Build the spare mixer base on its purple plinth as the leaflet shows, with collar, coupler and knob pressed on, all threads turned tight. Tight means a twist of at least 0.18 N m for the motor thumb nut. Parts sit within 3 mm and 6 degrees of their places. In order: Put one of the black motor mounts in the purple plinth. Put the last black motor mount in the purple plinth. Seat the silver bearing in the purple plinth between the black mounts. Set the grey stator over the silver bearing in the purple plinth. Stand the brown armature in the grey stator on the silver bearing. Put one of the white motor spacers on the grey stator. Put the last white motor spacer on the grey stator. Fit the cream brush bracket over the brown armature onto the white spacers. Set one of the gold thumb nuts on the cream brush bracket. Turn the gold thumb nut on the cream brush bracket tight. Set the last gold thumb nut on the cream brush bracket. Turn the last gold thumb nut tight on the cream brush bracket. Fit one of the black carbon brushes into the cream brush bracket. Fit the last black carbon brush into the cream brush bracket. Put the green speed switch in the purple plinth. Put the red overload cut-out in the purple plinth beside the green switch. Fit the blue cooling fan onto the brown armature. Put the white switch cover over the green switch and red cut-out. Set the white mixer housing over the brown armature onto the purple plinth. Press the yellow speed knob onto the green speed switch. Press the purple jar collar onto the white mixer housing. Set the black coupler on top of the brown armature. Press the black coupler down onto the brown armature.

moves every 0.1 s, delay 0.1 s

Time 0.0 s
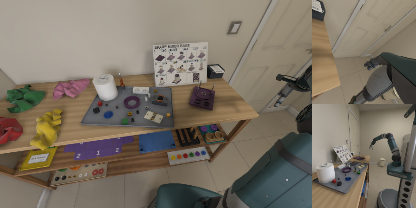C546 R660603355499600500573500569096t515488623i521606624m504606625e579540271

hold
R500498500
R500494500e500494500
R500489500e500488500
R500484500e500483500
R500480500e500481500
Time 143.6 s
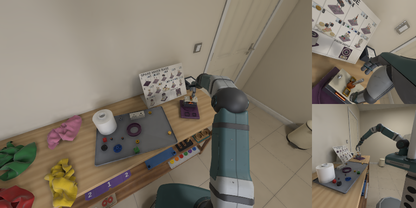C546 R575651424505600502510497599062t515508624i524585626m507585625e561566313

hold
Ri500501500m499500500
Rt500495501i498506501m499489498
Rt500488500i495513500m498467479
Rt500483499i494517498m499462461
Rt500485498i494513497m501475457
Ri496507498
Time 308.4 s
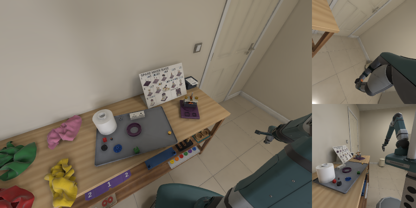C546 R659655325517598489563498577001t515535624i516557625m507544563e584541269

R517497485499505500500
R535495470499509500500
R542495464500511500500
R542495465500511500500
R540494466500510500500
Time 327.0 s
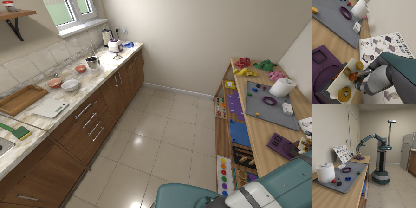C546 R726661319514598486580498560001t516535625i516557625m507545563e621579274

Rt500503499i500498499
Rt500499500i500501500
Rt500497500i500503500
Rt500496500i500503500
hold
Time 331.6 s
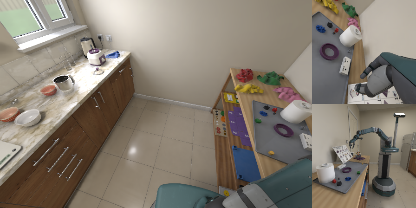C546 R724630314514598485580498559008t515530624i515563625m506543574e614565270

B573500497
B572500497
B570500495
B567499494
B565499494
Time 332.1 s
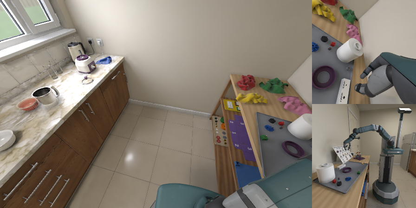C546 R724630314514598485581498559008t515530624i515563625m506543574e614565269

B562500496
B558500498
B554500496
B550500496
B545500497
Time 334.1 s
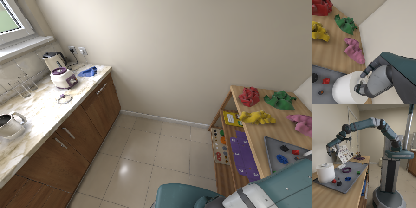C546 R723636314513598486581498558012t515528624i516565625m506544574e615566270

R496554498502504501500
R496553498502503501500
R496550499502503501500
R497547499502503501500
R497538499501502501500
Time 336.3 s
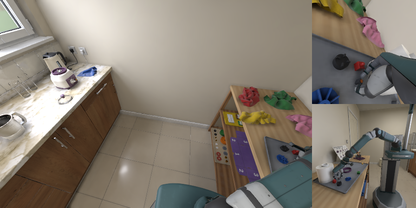C546 R720687313505600493588499547010t515529624i516565625m506544574e625586273

Rt500505500i500495500
Rt499504500i500495500
Rt500504500i501495500
Rt500501499i500498499
Rt501505498i501495498m500500499
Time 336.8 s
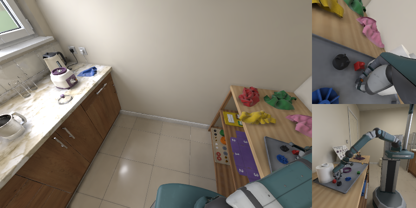C546 R720687313506600493588499547001t515535625i516559626m506544574e625586273

Rt501509497i501491497m500500497
Rt501511497i501491497
Rm500500497
Ri502491497m500500497
Rm500500497
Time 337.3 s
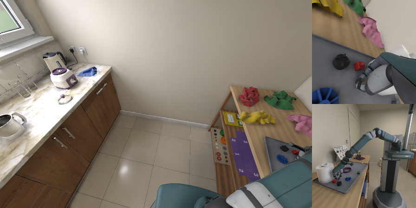C546 R720687313505600493588499547000t515536624i516558625m506544571e625586273

Rm500500497
hold
R500497501m500500497
R500486503
R501472506500499500500m500500497
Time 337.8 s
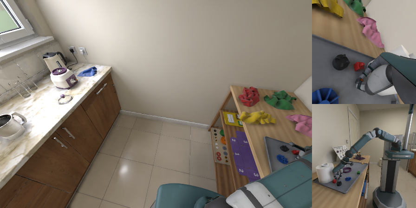C546 R720686313505600493588499547000t515536624i517558625m506544566e625586273

R501459510
R501451512500498500500m500501498
R501447512
R501447512500498500500
R501448512500498500500
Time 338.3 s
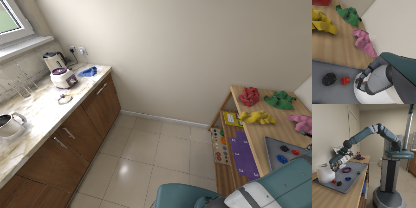C546 R721665318506600493587498549000t515536624i517558625m506545563e620576273

R501448513
R502448513500498500500
R502452511
R501459509500499500500
R500469508500499500500
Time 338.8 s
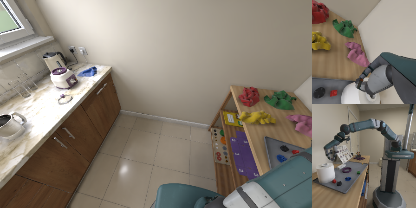C546 R722635325506600493585498552001t515536624i517558625m506545563e616571274

R500483505
hold
hold
Rt502510497m500500499
hold
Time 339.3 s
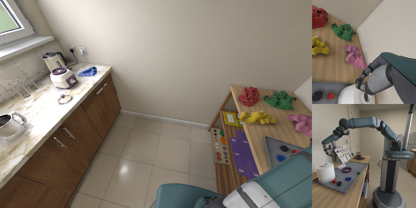C546 R722628327506600493585498553001t515536624i517558625m506545563e616571275

B497500500
B492500500
B486500501
B480500501
B474500502
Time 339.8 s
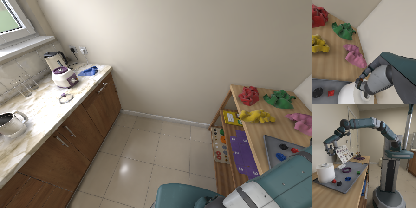C546 R722629327506600493585498553001t516536624i517558625m506545562e616571275

B469500502
B463500503
B458500503
B454500503
B450500503
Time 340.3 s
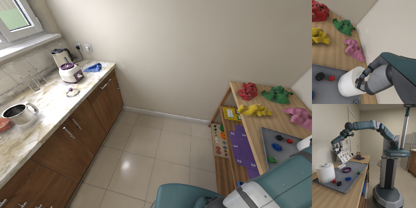C546 R722628327506600493585498553001t516536624i517558625m506545562e616571277

B445500504
B441500504
B438500504
B435500505
B433499505
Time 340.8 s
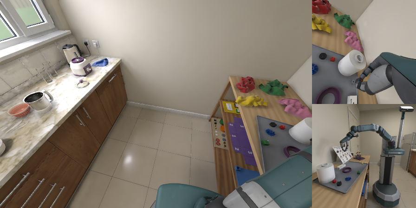C546 R722628327506600493585498553001t516536624i517558625m506545562e617571278

B430499505
B428500503
B427500502
B427500504
B427499506
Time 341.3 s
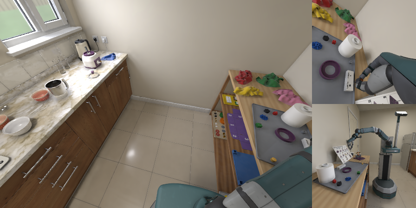C546 R722628327506600493585498553001t516536624i517558625m506545562e617571279

B427499505
B426500504
B428500502
B430500504
B432500505
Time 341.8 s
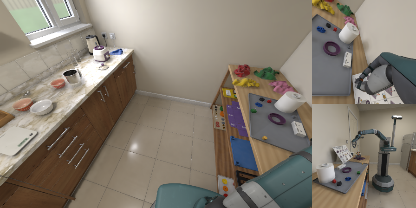C546 R722628327506600493585498553001t516536624i517558625m506545562e617571279

B434500505
B437500505
B441500504
B445500504
B448500504
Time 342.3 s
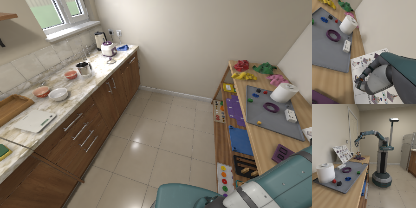C546 R722628327506600493585498553001t516536624i517558625m506545562e616570275

B452500503
B457500503
B462500503
B467500502
B473500502
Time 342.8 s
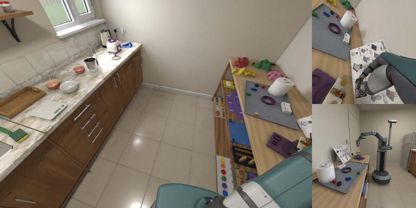C546 R722628327506600493585498553001t516536624i517558625m506545562e616570276

B479500501
B485500501
B490500500
hold
hold
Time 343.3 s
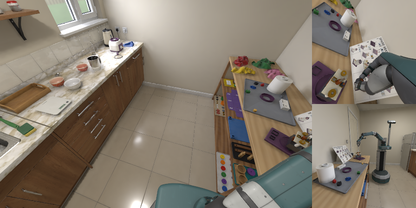C546 R722628327506600493585498553001t516536624i517558625m506545562e616570275

hold
hold
Rt503510497
hold
hold
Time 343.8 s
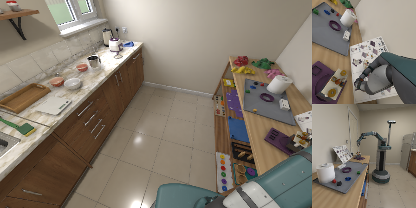C546 R722628327506600493585498553001t517536624i517558625m506545562e616571275

R500505508500498500500
R500512516499497499500
R500526520499496499500
R500538520499496499500
R500541515500497499500t500510497
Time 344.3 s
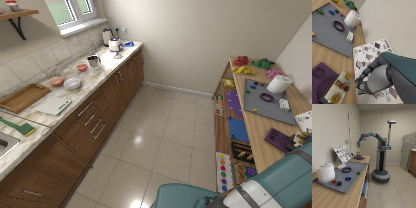C546 R722634332507599492583498556001t518536624i517558625m506545562e617575277

R500538509
R499531503
R499524501
R500512500
R500504500
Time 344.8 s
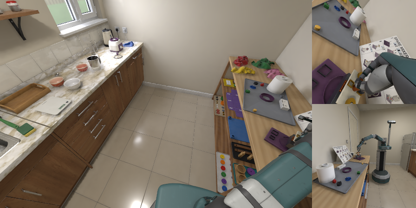C546 R722654337508599493581498558001t517536624i517558625m506545562e620582281

hold
hold
R500504500
R500507500
R500509500
R500507500
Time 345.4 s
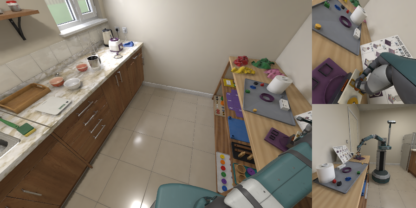C546 R722656337508599493581498558001t517536624i517558625m506545562e620583281

R500504500
hold
hold
R500500500
R500501500499499500500
hold
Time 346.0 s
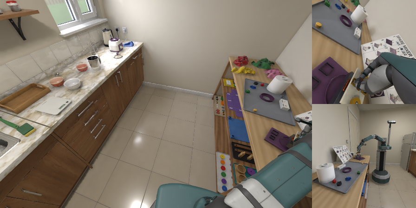C546 R722658337508599492581498559001t517536624i517558625m506545562e621584281

R500501500
R500501500
R500503500
R500505501
R500506500t500509497
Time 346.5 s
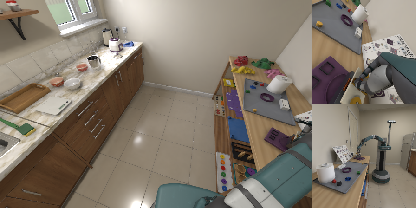C546 R722659337508599492581498559001t517536624i517558625m506545562e621585281

R500506500
R500505500500500500500
R500503500
hold
hold
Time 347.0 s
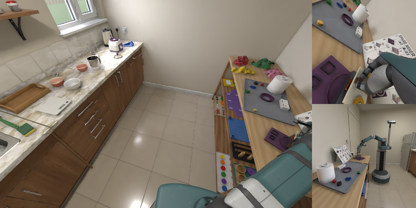C546 R722661337509599492581498559001t517536624i517558625m506545562e621586281

Rt500507498i500493498
Rt500502499i500498499
Rt500499500i500501500
Rt500497500i500503500
Rt500497500i500503500
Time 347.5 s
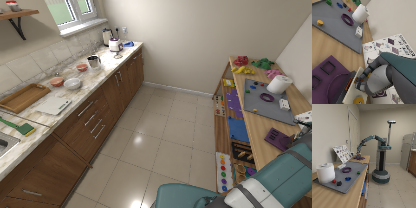C546 R722661337509599492581498559003t516534624i516560625m506545562e621586281

hold
Rt500498500m500500502
Rt499499500m500499507
Rt499499500i499501500m500499505
Rm500497505
Rm500498504
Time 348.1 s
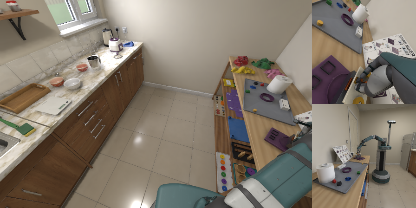C546 R722661337509599492581498559007t516531624i516563625m506544568e621586281

Rm500499504
hold
R499498501m500501502
R497487503500499500500
R493476508500498500500
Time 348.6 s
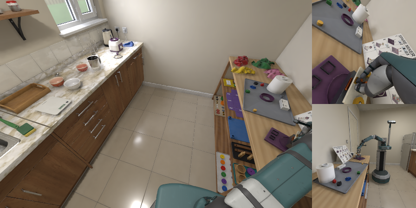C546 R722661337509599492581498559007t515531624i515563625m506542572e621585281

R481477520500496500500m500501501
R470484532500494500500m500501501
R465493539500493500500
R464500540500492500500
R465503539500492500500
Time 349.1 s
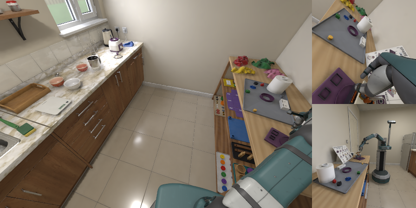C546 R711651350510599493575497566007t515531624i515563625m507543574e615577285

R466502538500493500500
R471501532500494501500
R477501525500495500500
R487501514500497500500
R495500506
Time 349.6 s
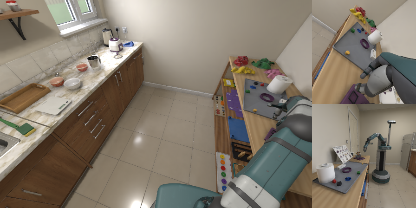C546 R695652367510599494566498575007t515531624i515563625m507544574e608575292

hold
hold
hold
B504500500
B512500500
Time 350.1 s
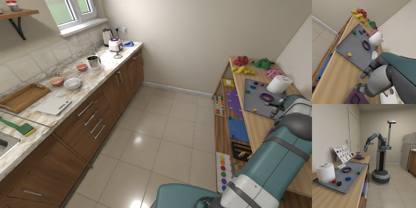C546 R694652369510599494566498575007t515531624i515563625m507544574e608575293

B522500500
B530500499
B537500499
B545500499
B552500499
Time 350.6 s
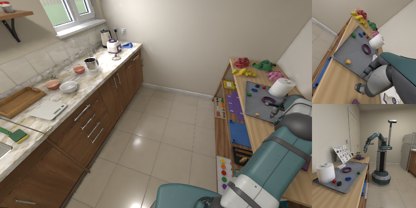C546 R694652369510599494566497575007t515531624i515563625m507544574e607575291

B557500499
B562500499
B565500499
B568500499
B569500499
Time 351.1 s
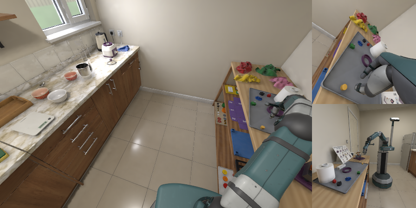C546 R694652369510599494566498575007t515531624i515563625m507544574e607575289

B570500499
B569500499
B567500499
B565500499
B560500499
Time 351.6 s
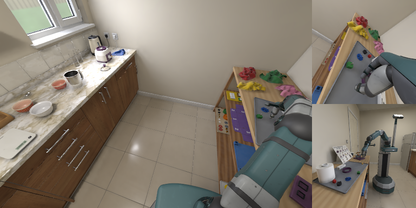C546 R694653369510599494566498575007t515531624i515563625m507544574e607575289

B555500499
B549500499
B543500499
B535500499
B527500500
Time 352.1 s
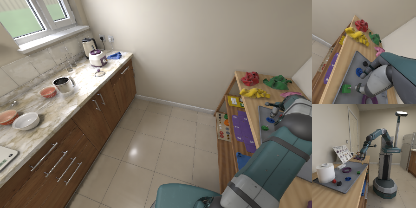C546 R694653369510599494566498575007t515531624i515563625m507544574e608575292

B518500500
B510500500
B503500495
B500500482
R500500498 B499500464
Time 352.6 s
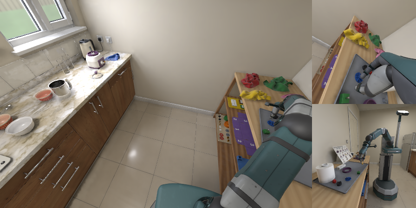C546 R694653369510599494566498575007t515531624i515563625m507544574e607575293

R501501499 B500500449
R501501500 B500500442
R501500500 B500500443
B500500451
B500500465
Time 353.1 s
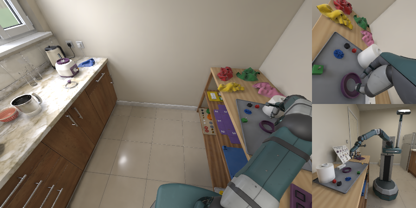C546 R694653368510599494566498575007t515531624i515563625m507544574e608576293

R499500501 B500500484
R498499502
R498499501
hold
hold
